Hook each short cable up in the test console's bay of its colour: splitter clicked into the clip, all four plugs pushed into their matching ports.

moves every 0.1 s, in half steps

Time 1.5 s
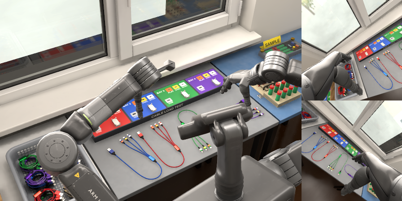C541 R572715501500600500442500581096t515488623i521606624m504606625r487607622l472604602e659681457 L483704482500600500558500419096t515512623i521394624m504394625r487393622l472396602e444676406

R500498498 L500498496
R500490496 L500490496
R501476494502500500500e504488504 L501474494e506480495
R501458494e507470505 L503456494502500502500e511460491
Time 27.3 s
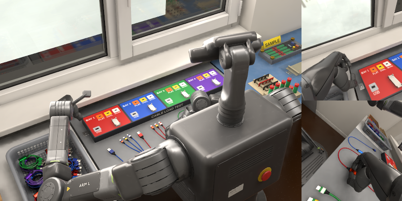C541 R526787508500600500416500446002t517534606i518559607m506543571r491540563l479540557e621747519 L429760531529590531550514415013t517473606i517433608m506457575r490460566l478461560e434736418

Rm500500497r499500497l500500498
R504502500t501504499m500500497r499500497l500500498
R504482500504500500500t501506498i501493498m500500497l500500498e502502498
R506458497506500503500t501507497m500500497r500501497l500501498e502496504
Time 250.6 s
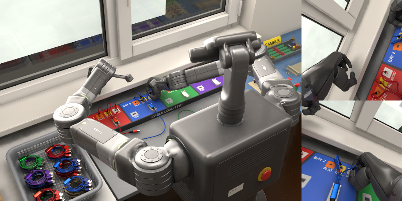C541 R499779577470595501460486590000t517539605i519553607m507545563r490543556l478541551e597706545 L446756563470595505503507400005t517468606i518439608m507457574r490460566l479461559e441704461

R502516498
R504518498t506525485
R506522497
R506522497
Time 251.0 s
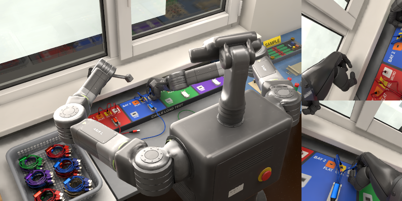C541 R499779577469595501460486590000t517540605i519553607m507545563r490543556l478541551e597707545 L445756563470595505503507400005t517468606i518439608m507457574r490460566l479461559e441704461

R506526497
Rt505526480i506475479
hold
R506526497
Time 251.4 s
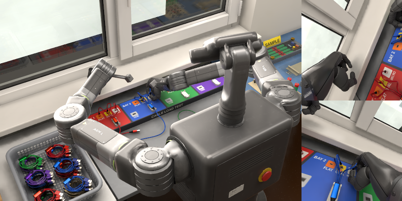C541 R499779577469595501459486590000t517540604i519553606m507545563r490543556l478541551e596707545 L446756563470595505503507400005t517468606i518439608m507457574r490460566l479461559e441704461

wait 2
R506526499
R506528499
R506530499
R508534497
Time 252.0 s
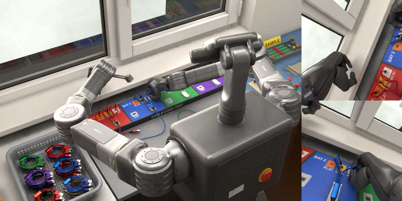C541 R499780577469595501459486590000t517540604i519554606m507545563r490543556l478541551e596708545 L446756563470595505503507400005t517468606i518439608m507457574r490460566l479461559e441704461

R508536497e496512498
hold
R508536499
hold
hold
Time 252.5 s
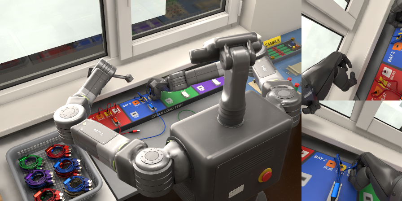C541 R499780577469595501459486590000t518541604i519554606m507545563r490543556l478541551e596707545 L446756563470595505503507400005t517468606i518439608m507457574r490460566l479461559e441704461

R504524500t503519487i504478486
R502512500t501507496i501491496
R500504498t500499500i500499500
R500494498t500499500i500501500
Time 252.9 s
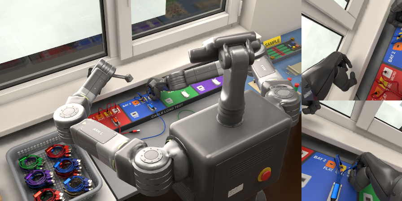C541 R499780577470595501460487590000t517539604i519554607m507545563r490543556l478541551e596706545 L445757564470595505503506400005t517468606i518439608m507457574r490460566l479461559e441704461

R500480498500494498500t500499500i500502500 L502496498
R500466498500488496500t500498500i500502500
R500458500500484496500t501497500i500503499
R502462500499486494500i500503499
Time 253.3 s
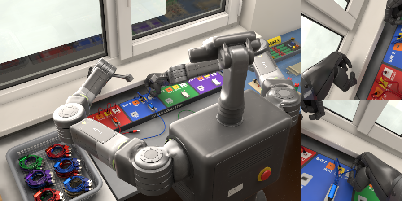C541 R499774577473596498452488587000t518536604i519558607m507545563r490543556l478541551e597702546 L446756564470595505503507400005t517468606i518439608m507457574r490460566l479461559e441704461

R502478500500492496500i500503500m500499503r500499502l500499501e496472502
R500490498t500498501m500498506r500500504l500498505
Ri499502501m500498507r500499505
Rt499498502m500499507r500499503
